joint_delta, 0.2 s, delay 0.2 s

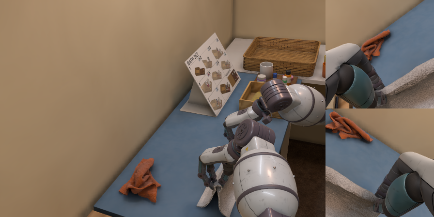R joints 39 28 -36 131 8 -100 48, 572 -97 903, 2 0 -100, 100 -7 2, 0, tips 19 44 154, 26 64 155, 6 63 154. L joints 63 48 -62 129 25 -85 65, 589 114 904, 2 1 -100, -100 7 -2, 1, tips 20 -42 154, 25 -64 155, 5 -62 153. Torso joints 499. Camera 343 943 1693, 38 -77 -50, -91 -40 -8

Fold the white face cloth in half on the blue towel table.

R512514535536542455488500t505529489i503481492m501494497 L524471512524525436506499t504474491i503518493m501507497
